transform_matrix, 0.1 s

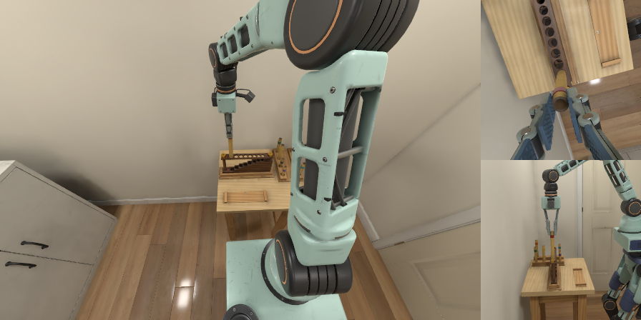R 506 145 313, 1 0 -100, -100 3 -1, 19. Base. Camera -7 130 761, 62 -4 -78, -6 -100 0
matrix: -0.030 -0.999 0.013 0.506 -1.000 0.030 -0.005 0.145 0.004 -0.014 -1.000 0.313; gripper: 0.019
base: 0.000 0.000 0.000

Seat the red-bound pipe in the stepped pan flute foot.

matrix: -0.031 -1.000 0.007 0.506 -1.000 0.031 -0.006 0.146 0.005 -0.007 -1.000 0.272; gripper: 0.011
